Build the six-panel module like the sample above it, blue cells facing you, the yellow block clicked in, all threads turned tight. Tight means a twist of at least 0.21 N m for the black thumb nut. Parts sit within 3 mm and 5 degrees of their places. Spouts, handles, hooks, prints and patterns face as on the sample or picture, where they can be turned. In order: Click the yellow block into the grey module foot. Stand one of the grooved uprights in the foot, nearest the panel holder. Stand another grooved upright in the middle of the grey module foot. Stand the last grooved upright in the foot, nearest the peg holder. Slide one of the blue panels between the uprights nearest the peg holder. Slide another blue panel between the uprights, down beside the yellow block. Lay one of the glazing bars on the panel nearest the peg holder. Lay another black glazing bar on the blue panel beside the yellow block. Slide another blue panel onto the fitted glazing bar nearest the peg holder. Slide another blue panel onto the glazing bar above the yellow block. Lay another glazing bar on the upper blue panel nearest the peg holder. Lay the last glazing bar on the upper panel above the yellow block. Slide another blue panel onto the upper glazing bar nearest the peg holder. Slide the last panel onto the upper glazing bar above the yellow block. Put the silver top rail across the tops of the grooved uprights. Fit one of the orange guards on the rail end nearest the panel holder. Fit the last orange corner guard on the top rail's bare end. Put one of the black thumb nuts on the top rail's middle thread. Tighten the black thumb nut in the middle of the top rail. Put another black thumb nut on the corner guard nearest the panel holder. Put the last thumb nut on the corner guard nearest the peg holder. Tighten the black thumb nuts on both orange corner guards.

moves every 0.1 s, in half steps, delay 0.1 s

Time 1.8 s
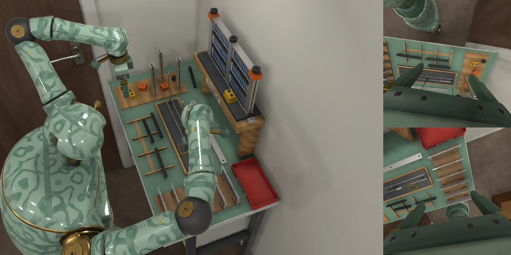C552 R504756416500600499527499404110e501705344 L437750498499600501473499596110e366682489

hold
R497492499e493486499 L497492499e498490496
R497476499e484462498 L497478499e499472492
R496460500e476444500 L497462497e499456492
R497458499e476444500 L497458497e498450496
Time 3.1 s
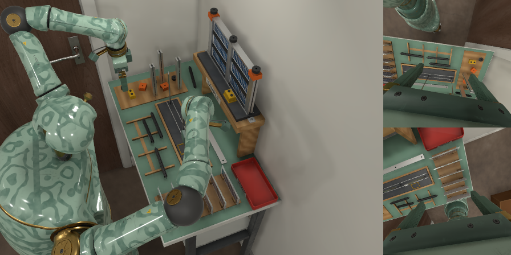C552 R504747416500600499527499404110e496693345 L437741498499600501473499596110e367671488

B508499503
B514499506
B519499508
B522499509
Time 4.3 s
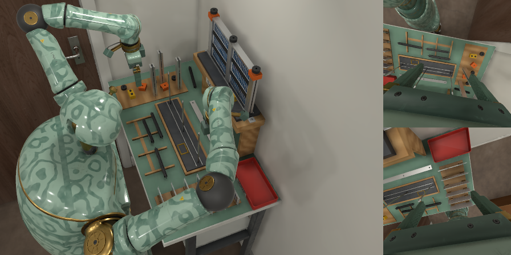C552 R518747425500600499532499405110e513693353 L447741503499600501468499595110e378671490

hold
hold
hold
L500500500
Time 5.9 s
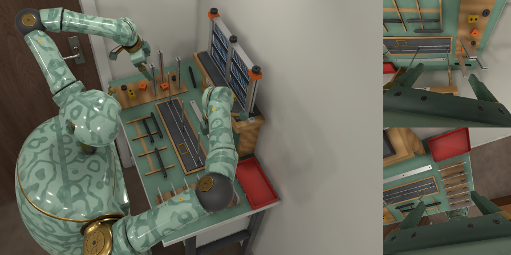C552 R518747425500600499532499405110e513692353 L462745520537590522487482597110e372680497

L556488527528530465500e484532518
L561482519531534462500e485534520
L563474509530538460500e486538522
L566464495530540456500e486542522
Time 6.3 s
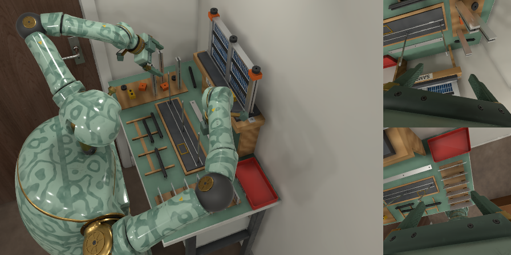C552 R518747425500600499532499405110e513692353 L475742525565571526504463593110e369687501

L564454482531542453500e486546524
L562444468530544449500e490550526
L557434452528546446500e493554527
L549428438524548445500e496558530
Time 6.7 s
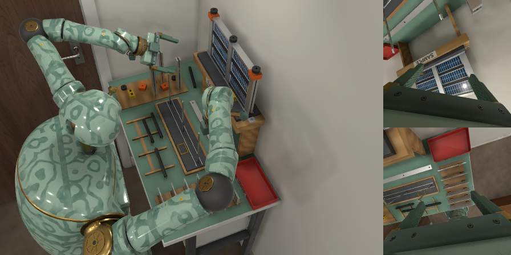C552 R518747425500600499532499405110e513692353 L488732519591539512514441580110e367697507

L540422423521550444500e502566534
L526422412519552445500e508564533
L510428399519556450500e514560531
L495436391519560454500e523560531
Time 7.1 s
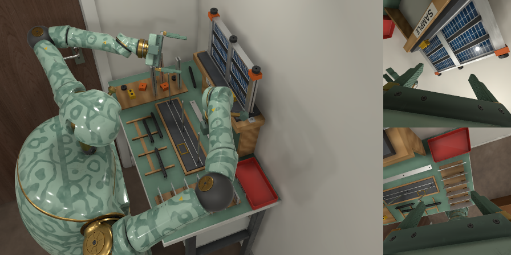C552 R518747425500600499532499405110e513692353 L495716500598502478516424564110e369710513

L482452381521564460500e530560533
L468472381524568465500e539556533
L456494382529568472500e546548530
L449514387534568478500e553542529
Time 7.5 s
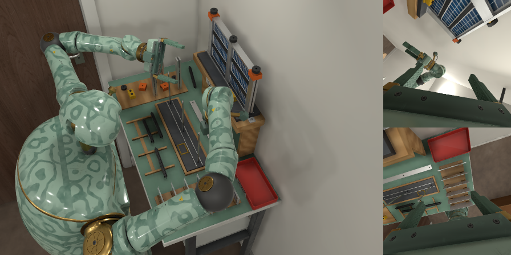C552 R518747425500600499532499405110e513692353 L489710475575488435521411540110e376721520

L444534396539566485500e556536527
L444550414542562492500e557528525
L445564431548558498500e559522519
L451576450552552503500e561518519
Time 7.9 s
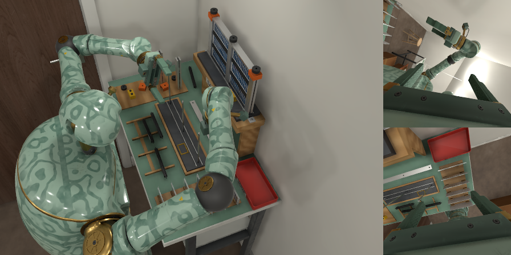C552 R518747425500600499532499405110e513693353 L477720456537508408524403501110e387727525

L459584468555546506500e565512517
L469584485558538507500e561504514
L476582500561530510500e560498511
L485574515561524510500e556490508
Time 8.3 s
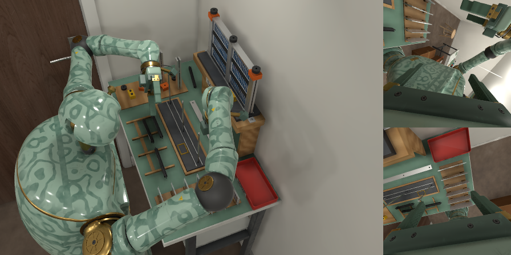C552 R518747425500600499532499405110e513692353 L470738452509547412523413456110e400728527

L495566528561518510500e557486505
L502556539560510511500e555484501
L508546542557504510500e550480499
L512534545553500507500
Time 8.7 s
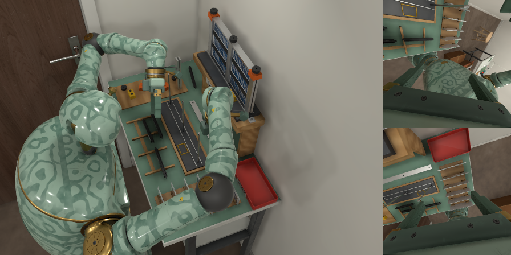C552 R519747425500600499532499405110e513693353 L470750460497579439523441422110e411725528

L514524546553496505500
L517516543547492503500
L518508540543490503500
L517502538538490501500
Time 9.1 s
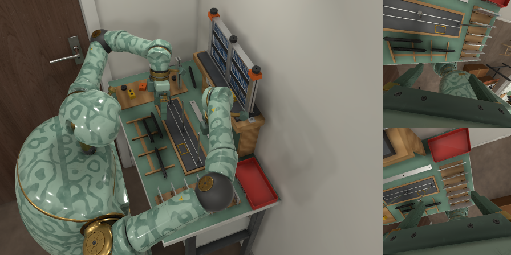C552 R518747425500600499532499405110e513692353 L474754469496595470529472408110e419721526

L516496535535490500500
L513494529530490498500
L512492523525490497500
L511492519519490498500
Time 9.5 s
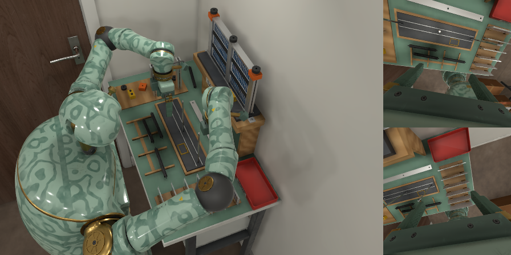C552 R518747425500600499532499405110e513692353 L477753476499600491535492407110e424716525

L509494516514492498500
L505494511513494499500
L502496505
hold
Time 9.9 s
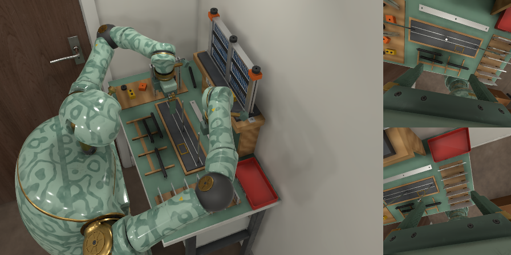C552 R518747425500600499532499405110e513692353 L479752478500600500540500408110e426714524

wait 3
L497498499
hold
L497498499
hold
hold
L487510515502500499460
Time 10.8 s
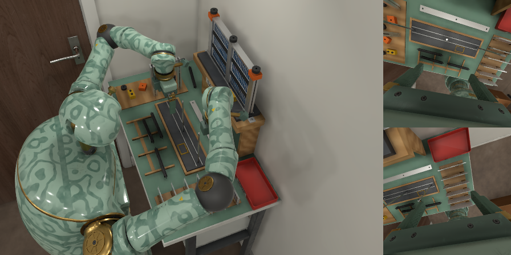C552 R518747425500600499532499405110e513692353 L478752478500600500540500408110e425714524

L474522534502500499460
L458536558500500500460
L446546575500500500478
L440552582
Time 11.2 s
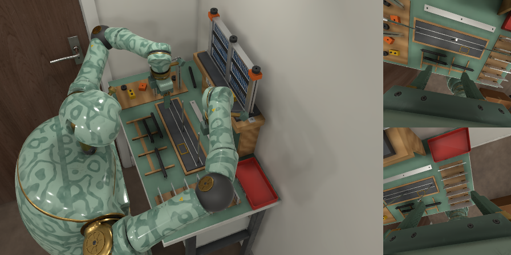C552 R518747425500600499532499405110e513692353 L472757487500600500540500408056e411720527

L441550579
L441552579
L442552581
L443552583
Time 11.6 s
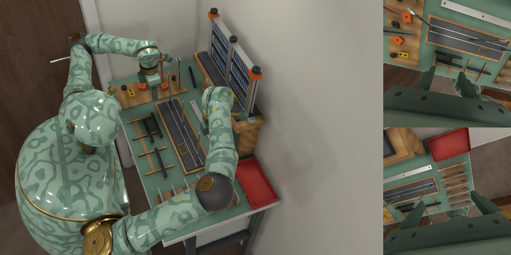C552 R518747425500600499532499405110e513692353 L459769504500600500539500408055e389729525

L443550583
L441552584
L440552582
L441552584e446518474
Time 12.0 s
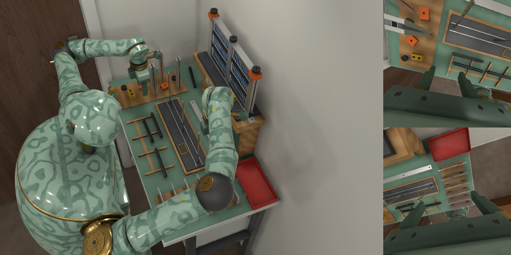C552 R518747425500600499532499405110e513692353 L447780522499600500539500408055e374733519

L443552583
L446552579
L451556572
L469562547e488510492
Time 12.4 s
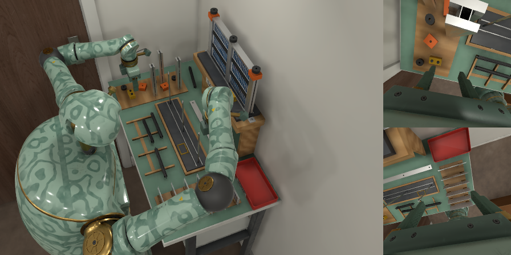C552 R518747425500600499532499405110e513692353 L435791539499600500539500408055e367735515

L486562522e500514500
L498540505
hold
hold
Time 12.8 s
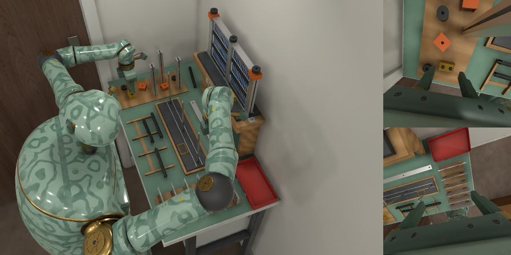C552 R518747425500600499532499405110e513692353 L431802543499600500539501408055e366737515

hold
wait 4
L501500502
hold
hold
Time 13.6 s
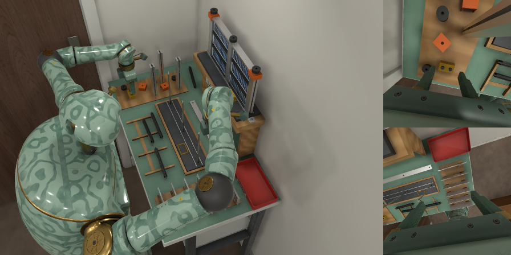C552 R518747425500600499532499405110e513693353 L432802543499600500539501408055e367737515

hold
L499506498
L497518497
L495528498
L494534501
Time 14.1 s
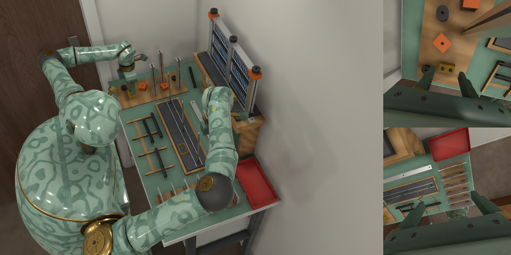C552 R518747425500600499532499405110e513693353 L431804543499600500539501408055e367737515

L496534500
L497528499
L500518500
L500512500
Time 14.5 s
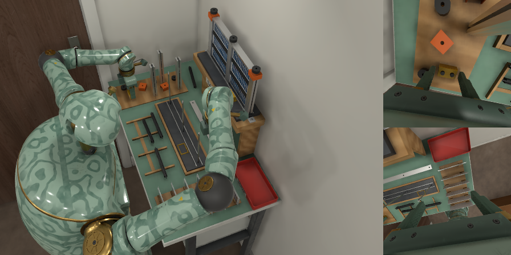C552 R518747425500600499532499405110e513693353 L431811543499600500539501408055e367737515

hold
hold
hold
L499500498500500500460
L499500498501500502460
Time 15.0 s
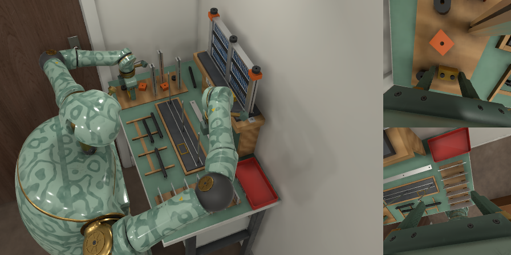C552 R518747425500600499532499405110e513692353 L431812543499600501539501408055e368737515

L499498498500500500460
L500498500500498500490
L498486501500498500490
L498466501500500500490e494502496
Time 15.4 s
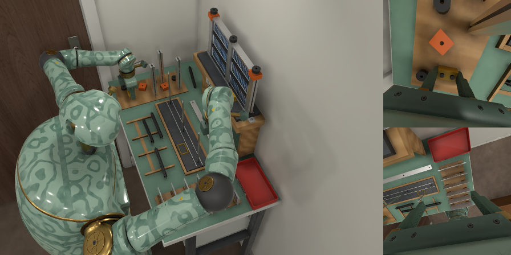C552 R518747425500600499532499405110e513693353 L431812543498600501540501408043e368737515

L499438498e489502494
Re500500500 L501410497e491492495
L508404488e500484500
L519420474e507488506
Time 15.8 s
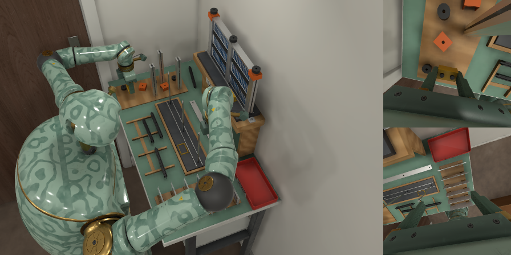C552 R518747425500600499532499405110e513693353 L431797543499600501540501408043e365736514

L536442453e518492511
L551470433498502501500e531494519
L562488419e542494525
L567496415e553492531
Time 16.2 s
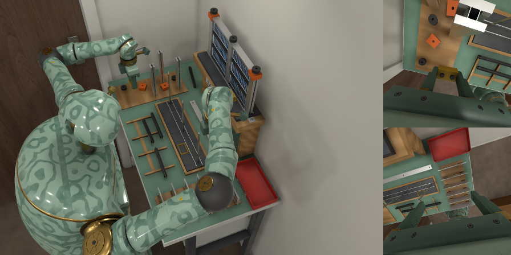C552 R518747425500600499532499405110e513693353 L440787532499600501539501408043e371734518

L567498411e561488529
L569498410500502500500e571486532
L569498410
L572500411
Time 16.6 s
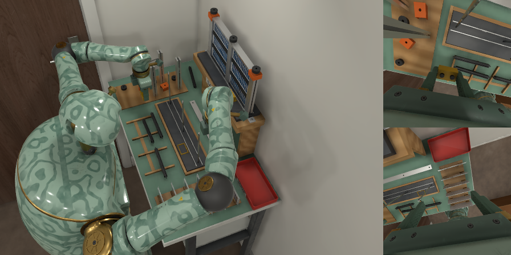C552 R518747425500600499532499405110e513693353 L454787514498600501538502408043e387731524

L572500411
L569498410497502499500e606476516
L569498410e613474506
L571498409
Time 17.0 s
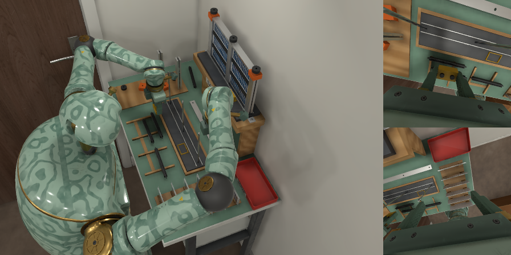C552 R518747425500600499532499405110e513692353 L469787495498600501537502407043e410726528

L572500411
L572500411499502498500
L567506415
L557520426
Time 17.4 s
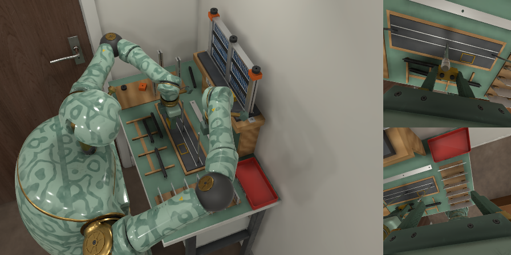C552 R518747425500600499532499405110e513692353 L484787476498600501536502407043e435725523

L542544446
L524572471
L510576489e520534491
L504560498
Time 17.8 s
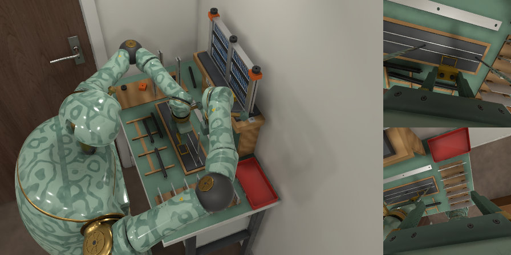C552 R519747425500600499532499405110e513692353 L491799467498600501536501407043e445731519

L501536502
L498516501
hold
hold
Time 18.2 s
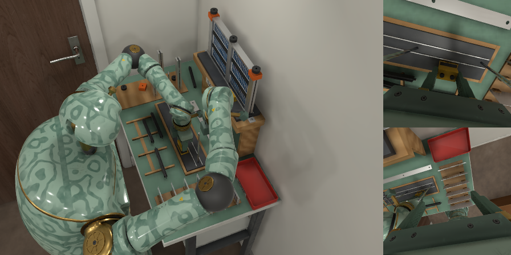C552 R518747425500600499532499405110e513692353 L492805467499600501536501407043e446733519

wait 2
L502506499
L502514499
L502518499501502497500
L502516499
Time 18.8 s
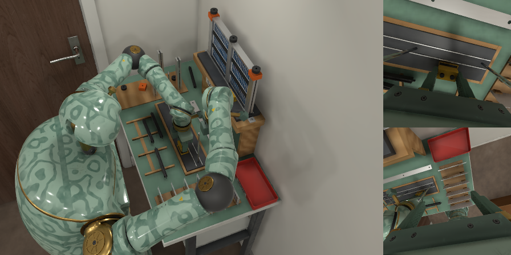C552 R518747425500600499532499405110e513693353 L492807467499600501536501407043e446735518

L499514498
L497514499
L500516500
L498520501
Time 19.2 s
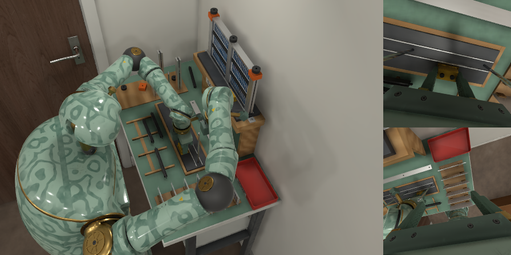C552 R518747425500600499532499405110e513692353 L492810466500600501536501407043e446736518

L498524501
L498524501
L498524501
hold
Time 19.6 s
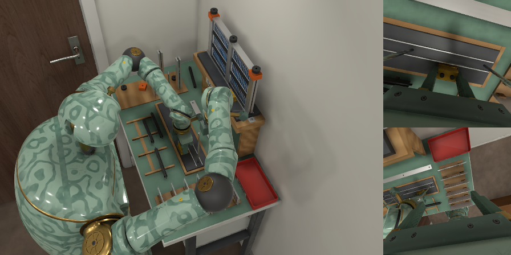C552 R518747425500600499532499405110e513693353 L492810466501600501536501407043e446736518

hold
L498520501
L498516501
L498510501
L498502501
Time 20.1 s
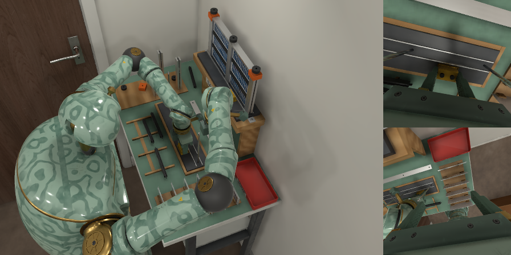C552 R518747425500600499532499405110e513693353 L492810466501600501536501407043e446736518

L498498501
L498494501
hold
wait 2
L500494500500500500517
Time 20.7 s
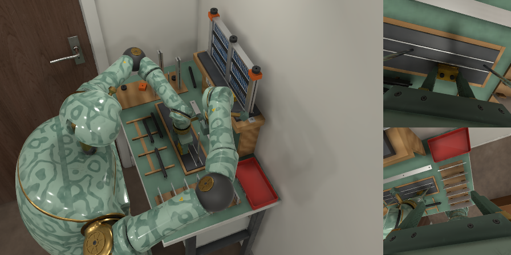C552 R519747425500600499532499405110e513692353 L492810466500600501536501407043e446736518

hold
hold
hold
R501500488 L498488501
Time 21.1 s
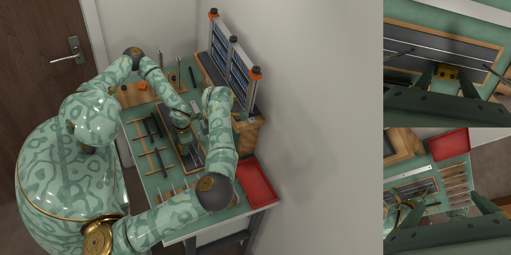C552 R518747425500600499532499405110e513692353 L492809467500600501536501407060e446736518

R505500467 L497464499
R512500438 L499434498
R516502409 L499406498
R520504392 L500392500
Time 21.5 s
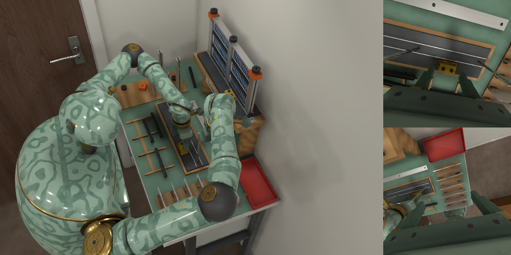C552 R521747414500600500532499405110e515692341 L492797467501600501536500407060e444729519

R520504388 L498388501501500502500
R521504390 L492398512
R521504390 L484416529
R521504390 L474438555500500500492
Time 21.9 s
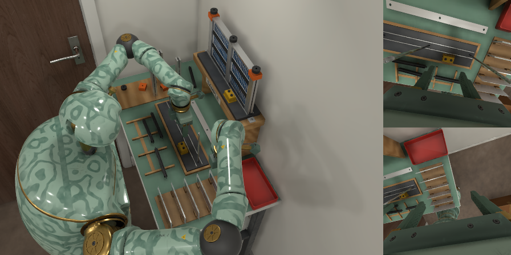C552 R525748390500600500532500405110e515694318 L491776470500600501536501407060e440719521

R519504391 L465460577
R519504391499500498500 L459476595501500502500
R520502394 L456484601
R516502409 L455486604
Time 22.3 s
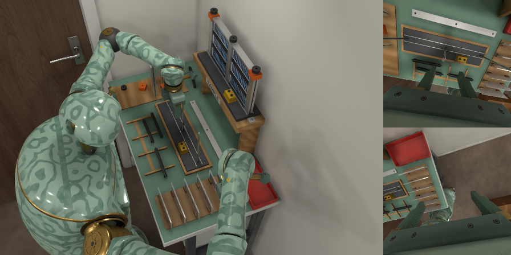C552 R529749368501600500532500405110e508698298 L483769488500600500536500407052e422719526

R513502435 L454488606
R506500464 L454488608
R502500486 L454488608
R500500496 L454488606501498502500
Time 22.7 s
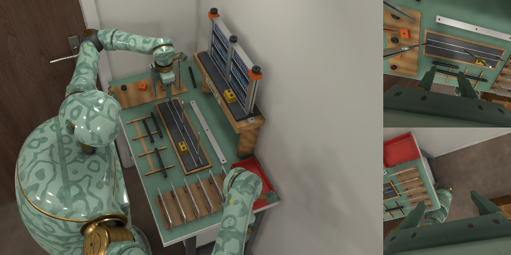C552 R531750359501600500532500405110e505700291 L474766510500600500536500407052e404722527

L454488606
L455488606
L454488608
L456492601
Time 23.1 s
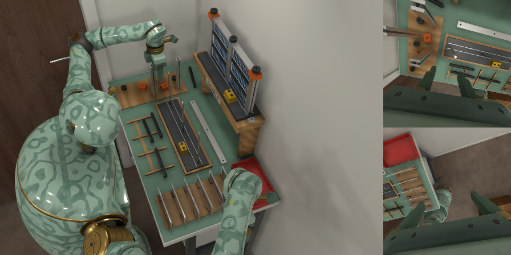C552 R531750359501600500532499405110e505700291 L464764532499600500537500407052e395726526

L460500591
L470504566
L486504533
hold
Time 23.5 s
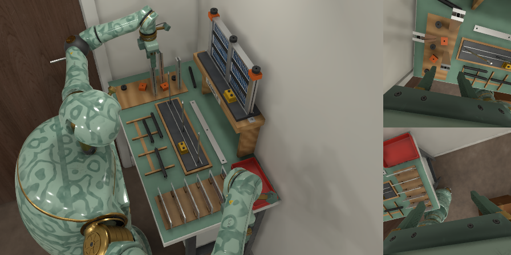C552 R531750359501600500532499405110e505700291 L458764545499600499537500407052e392728526

hold
hold
L498500501
hold
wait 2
